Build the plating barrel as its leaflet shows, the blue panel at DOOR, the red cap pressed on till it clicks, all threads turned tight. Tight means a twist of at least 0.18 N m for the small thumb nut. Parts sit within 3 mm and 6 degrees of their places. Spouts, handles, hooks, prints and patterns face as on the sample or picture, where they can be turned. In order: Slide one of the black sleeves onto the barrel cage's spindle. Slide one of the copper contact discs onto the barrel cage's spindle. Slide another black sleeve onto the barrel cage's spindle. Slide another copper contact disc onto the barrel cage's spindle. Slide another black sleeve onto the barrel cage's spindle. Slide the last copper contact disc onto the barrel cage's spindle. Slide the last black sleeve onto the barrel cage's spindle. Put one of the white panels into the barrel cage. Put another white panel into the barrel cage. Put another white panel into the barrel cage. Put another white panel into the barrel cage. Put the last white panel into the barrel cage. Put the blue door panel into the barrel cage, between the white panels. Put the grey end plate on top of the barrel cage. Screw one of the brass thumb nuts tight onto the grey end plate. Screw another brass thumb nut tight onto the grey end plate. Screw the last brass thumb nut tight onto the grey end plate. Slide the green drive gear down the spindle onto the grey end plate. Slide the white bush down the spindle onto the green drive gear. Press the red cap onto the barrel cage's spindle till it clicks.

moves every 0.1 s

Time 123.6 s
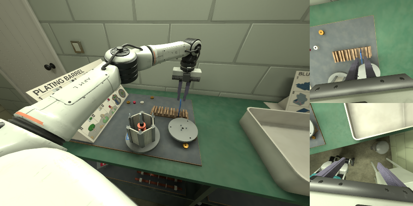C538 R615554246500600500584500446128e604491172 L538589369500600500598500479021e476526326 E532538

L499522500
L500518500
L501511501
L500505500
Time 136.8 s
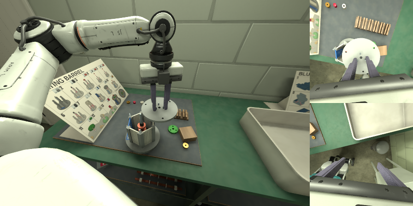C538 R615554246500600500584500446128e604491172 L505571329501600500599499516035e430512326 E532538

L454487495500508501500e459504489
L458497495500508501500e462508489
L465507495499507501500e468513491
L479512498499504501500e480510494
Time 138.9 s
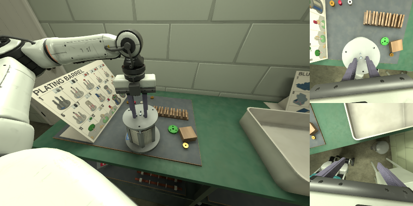C538 R615554246500600500584500446128e604491172 L485580327501600500600499503035e410521322 E532538

L500504500
L500504500
L500505500
L500505500
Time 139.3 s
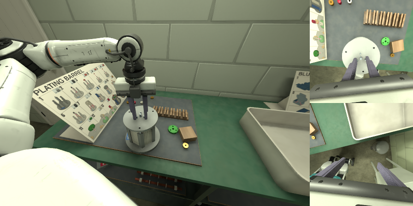C538 R615554246500600500584500446128e604491172 L485582327501600500600499503035e409522322 E532538

L500505500
L500505500
L500504500
L500504500
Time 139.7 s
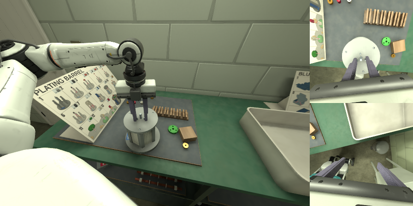C538 R615554246500600500584500446128e604491172 L485585327501600501600499503035e409523322 E532538

L500505500
L500505500
L500504500
L500503500
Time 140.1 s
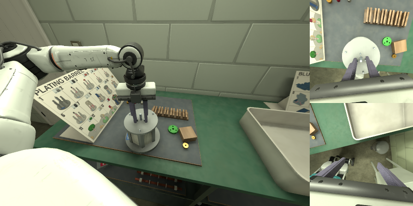C538 R615554246500600500584500446128e604491172 L485587327501600500600499503035e409524322 E532538

hold
hold
L500500499501500500510
L500500499501500500506
L500500500500500500500
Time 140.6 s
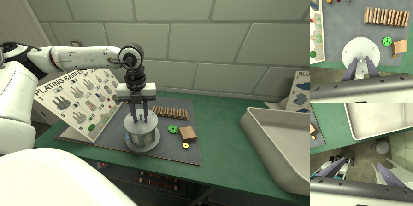C538 R615554246500600500584500446128e604491172 L485587327501600501600499503035e409524322 E532538

hold
hold
hold
L500498500
L500492500
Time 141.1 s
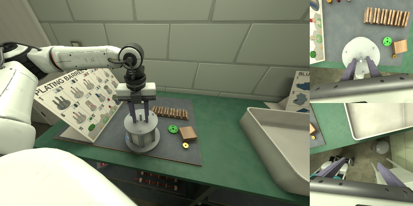C538 R615554246500600500584500446128e604491172 L485587327501600501600499503041e409524322 E532538

L501484500500499500500
L505472499500493500500
L509466497500485500500e511481500
L515477496500476500500e516479501
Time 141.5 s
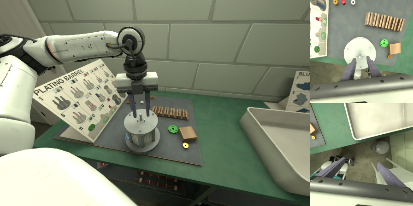C538 R615554246500600500584500446128e604491172 L486578327501600501599499511041e412519322 E532538

L520493496500469500500
L521505496499467500500
L521510496499467500500
L521511495500466500500
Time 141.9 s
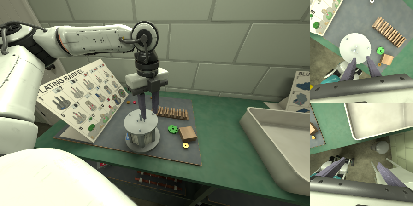C538 R615554246500600500584500446128e604491172 L494576325500600501584500555041e421514324 E532538

L521511495501466499500
L521511495500466499500e520492502
L521511495500466499500e521492502
L521511496500467499500e522493502
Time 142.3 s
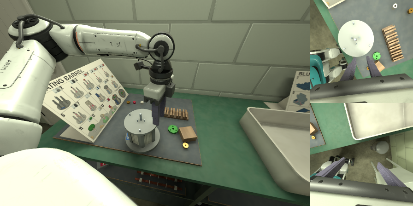C538 R615554246500600500584500446128e604491172 L505581322499600501539499592041e430511326 E532538

L521511496500467499500
L522511495500466499500
L522511495500466500500
L521511495500467500500
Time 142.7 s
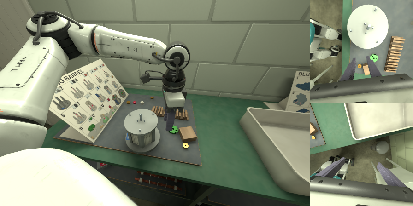C538 R615554246500600500584500446128e604491172 L515586320499600500489500599041e441509327 E532538

L521511496500467499500
L521511496500466499500e522494497
L521511495500466499500
L521510495501466499500
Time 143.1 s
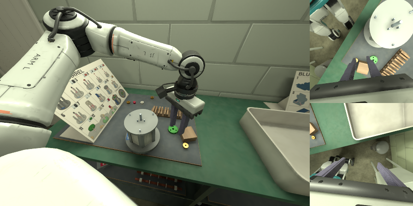C538 R615554246500600500584500446128e604491172 L523591318499600500446500584041e452507326 E532538

L521512495500467500500
L521515496500467500500
L520520496500468499500
L517530496500473499500
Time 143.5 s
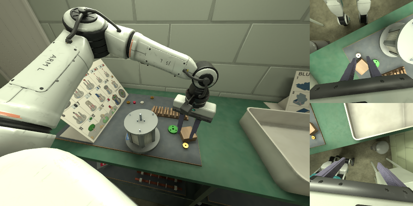C538 R615554246500600500584500446128e604491172 L532597316499600500412499547041e462508324 E532538

L513537497500479499500
L507531499500488500500e515509499
L502519500e508505499
L500507500e501503501
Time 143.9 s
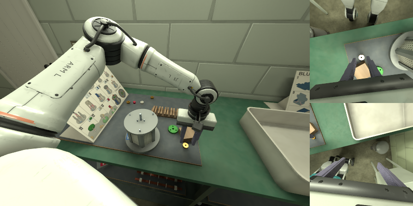C538 R615554246500600500584500446128e603491172 L537610315499600500403499523041e470512324 E532538

hold
L500500500
hold
L500501500
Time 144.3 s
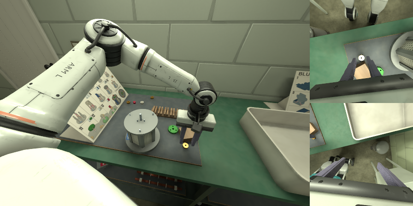C538 R615554246500600500584500446128e604491172 L537611315500600500403500523041e469512324 E532538

L500505500
L500510501
L500514501
L500515500
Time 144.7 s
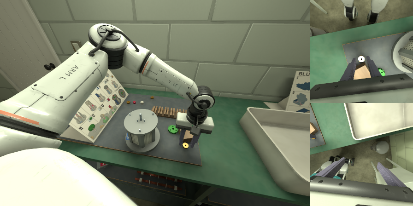C538 R615554246500600500584500446128e604491172 L537616315500600500403500523041e470514325 E532538

L500512500501500499500
L500508500
L500503500500500500500
hold
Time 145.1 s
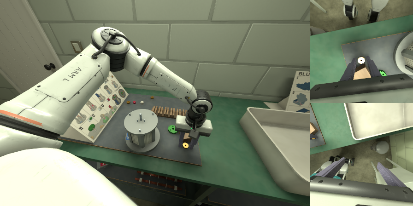C538 R615554246500600500584500446128e604491172 L537619315500600500403500523041e471516325 E532538

hold
L500500499500500500478
hold
L500500500
hold
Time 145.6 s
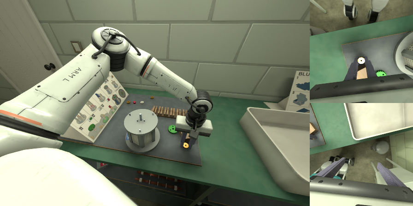C538 R615554246500600500584500446128e604491172 L537619315500600500403500523025e471516325 E532538

hold
hold
L500500500500500500492
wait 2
L500494500
L500485500
L499473501500499500500
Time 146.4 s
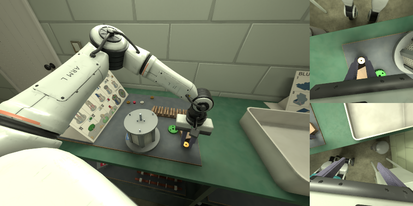C538 R615554246500600500584500446128e604491172 L537616315500600500403500523025e470514325 E532538

L496463502500497500500
L489458506500492500500
L480458510500485501500
L472462515499479500500
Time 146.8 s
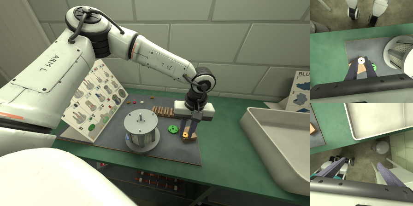C538 R615554246500600500584500446128e604491172 L532599318500600501401500510025e461506323 E532538

L467468518499475500500e463481495
L463473520500472501500
L461476521500470501500
L461477522500470501500e459497496
